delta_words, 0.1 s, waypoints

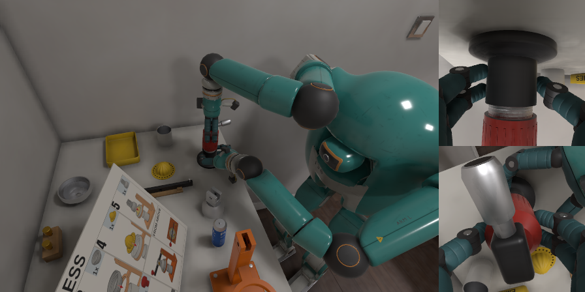R 2 534 637, 1 100 0, 1 0 -100, 44, tips 0 -31 145, 12 30 146, -12 31 146. L 5 625 629, -47 50 73, -84 -1 -54, 46, tips 0 32 145, 12 -31 146, -12 -32 146. Camera 666, 4 68 73, 100 -6 0

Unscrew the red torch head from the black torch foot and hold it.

R up 3 near 1 ccw 23 close 14t500530489i500476493m500475493 L right 1 down 3 away 1 tipaway 0 close 15t500482495i500513498m500514497
